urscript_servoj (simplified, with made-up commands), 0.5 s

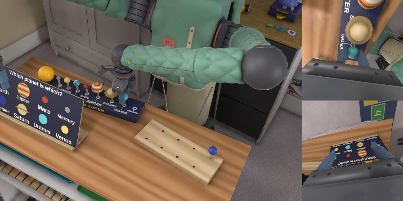R joints 125 47 -110 87 -67 98 -142, 816 -350 304, 0 0 -100, 0 -100 0, 110. L joints 119 19 -108 129 107 -67 19, 477 -84 71, 0 0 -100, -99 -13 0, 30. Torso joints 449. Camera 1276 412 985, -65 -31 -70, -47 88 5
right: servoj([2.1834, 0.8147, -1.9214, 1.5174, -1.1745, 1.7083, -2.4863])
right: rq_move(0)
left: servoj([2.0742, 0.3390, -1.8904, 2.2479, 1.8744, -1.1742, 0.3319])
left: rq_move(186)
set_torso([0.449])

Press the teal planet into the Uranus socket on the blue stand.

right: servoj([2.1810, 0.8127, -1.9219, 1.5113, -1.1740, 1.7087, -2.4902])
left: servoj([2.0572, 0.3305, -1.9100, 2.2454, 1.8496, -1.1595, 0.3383])
left: rq_move(209)
set_torso([0.448])
